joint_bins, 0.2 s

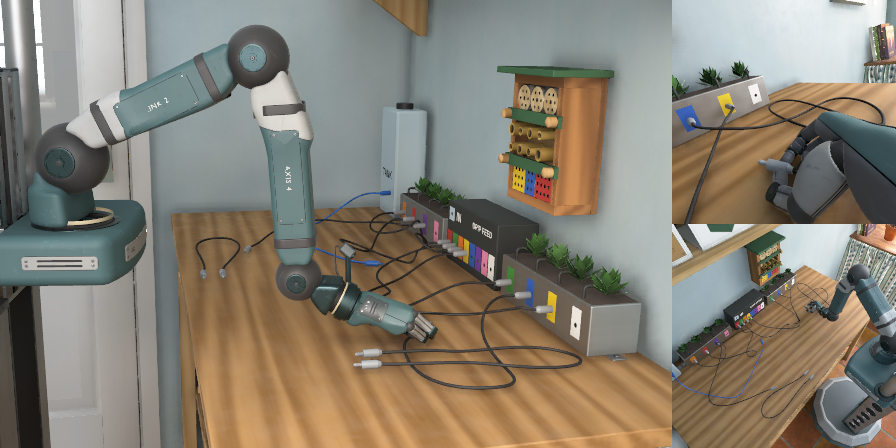R joints 8 55 120 -59 63, 633 -46 -1, 67 45 -59, 59 -81 5, 1, tips 19 35 106, 18 57 108, 6 45 65. Torso joints 649. Base. Camera 371 -1303 479, 8 97 -22, 100 -8 2

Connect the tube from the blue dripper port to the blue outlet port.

126 114 135 137 131 1 128 128 128 128 128 128 128 128 126 128 128 128 128
